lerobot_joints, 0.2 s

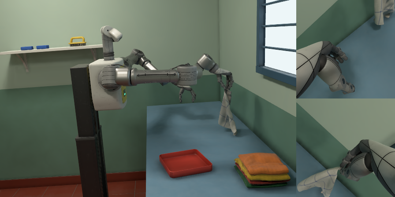R joints 86 25 -74 86 43 -70 73, 766 95 1110, 18 3 -98, 96 22 18, 0, tips 18 44 133, 25 59 135, 7 62 135, -11 55 131. L joints 52 95 -81 128 34 -40 75, 550 416 963, 0 0 -100, -100 4 0, 73, tips 11 -6 134, 25 -95 136, 7 -95 135, -11 -96 131. Torso joints 764. Base. Camera 312 -1725 1482, -2 98 -22, 100 1 -7
{"right_j1.pos": 85.8, "right_j2.pos": 24.9, "right_j3.pos": -74.1, "right_j4.pos": 85.6, "right_j5.pos": 43.3, "right_j6.pos": -70.1, "right_j7.pos": 72.8, "right_grip.pos": 0, "right_thumb_x.pos": 17.6, "right_thumb_y.pos": 44.1, "right_thumb_z.pos": 133.1, "right_index_x.pos": 25.1, "right_index_y.pos": 59.2, "right_index_z.pos": 135.3, "right_middle_x.pos": 6.8, "right_middle_y.pos": 61.7, "right_middle_z.pos": 134.7, "right_ring_x.pos": -11.3, "right_ring_y.pos": 55.5, "right_ring_z.pos": 131.5, "left_j1.pos": 51.6, "left_j2.pos": 94.9, "left_j3.pos": -81.3, "left_j4.pos": 127.7, "left_j5.pos": 34.0, "left_j6.pos": -39.9, "left_j7.pos": 75.3, "left_grip.pos": 71, "left_thumb_x.pos": 11.2, "left_thumb_y.pos": -5.9, "left_thumb_z.pos": 134.5, "left_index_x.pos": 24.8, "left_index_y.pos": -95.2, "left_index_z.pos": 135.9, "left_middle_x.pos": 6.6, "left_middle_y.pos": -95.5, "left_middle_z.pos": 135.4, "left_ring_x.pos": -11.3, "left_ring_y.pos": -95.9, "left_ring_z.pos": 131.3, "t1.pos": 764.4, "forward.pos": 0.0, "left.pos": 0.0, "turn_left.pos": 0.0}

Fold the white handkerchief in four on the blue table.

{"right_j1.pos": 83.4, "right_j2.pos": 25.4, "right_j3.pos": -74.7, "right_j4.pos": 90.1, "right_j5.pos": 40.7, "right_j6.pos": -72.5, "right_j7.pos": 76.2, "right_grip.pos": 0, "right_thumb_x.pos": 17.6, "right_thumb_y.pos": 53.0, "right_thumb_z.pos": 130.1, "right_index_x.pos": 23.9, "right_index_y.pos": 54.0, "right_index_z.pos": 133.1, "right_middle_x.pos": 6.6, "right_middle_y.pos": 59.6, "right_middle_z.pos": 133.7, "right_ring_x.pos": -11.3, "right_ring_y.pos": 55.4, "right_ring_z.pos": 131.5, "left_j1.pos": 51.6, "left_j2.pos": 94.9, "left_j3.pos": -81.3, "left_j4.pos": 127.7, "left_j5.pos": 34.0, "left_j6.pos": -39.9, "left_j7.pos": 75.3, "left_grip.pos": 71, "left_thumb_x.pos": 11.3, "left_thumb_y.pos": -5.8, "left_thumb_z.pos": 134.5, "left_index_x.pos": 24.8, "left_index_y.pos": -95.3, "left_index_z.pos": 135.9, "left_middle_x.pos": 6.6, "left_middle_y.pos": -95.6, "left_middle_z.pos": 135.4, "left_ring_x.pos": -11.3, "left_ring_y.pos": -96.1, "left_ring_z.pos": 131.2, "t1.pos": 764.4, "forward.pos": 0.0, "left.pos": -0.1, "turn_left.pos": 0.0}
